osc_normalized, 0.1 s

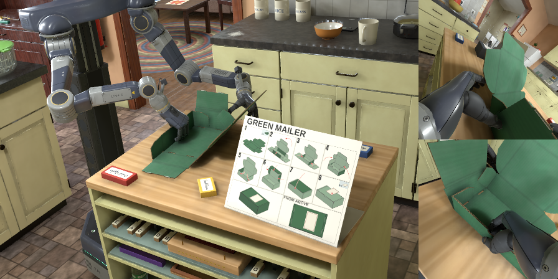R 489 -30 21, -28 8 -96, 84 50 -21, 0, tips 17 41 123, 21 54 124, 3 51 123, -12 47 120, -27 53 109. L 632 153 56, 7 -95 -29, -100 -7 2, 94, tips 14 8 124, 21 -101 126, 4 -101 126, -13 -102 121, -27 -98 106. Base. Camera 1815 -1149 885, -64 62 -46, 73 68 -9

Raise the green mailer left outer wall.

[0.000, 0.000, 0.000, 0.000, 0.000, 0.000, 1.00, 0.000, 0.000, 0.000, 0.000, 0.000, 0.000, 0.000, 0.000, 0.000, 0.000, 0.000, 0.000, 0.000, 0.000, 0.000, -0.005, -0.030, 0.003, -0.019, -0.002, -0.076, -0.89, 0.000, 0.000, 0.000, 0.000, 0.000, 0.000, 0.000, 0.000, 0.000, 0.000, 0.000, 0.000, 0.000, 0.000, 0.000, 0.000, 0.000, 0.000]
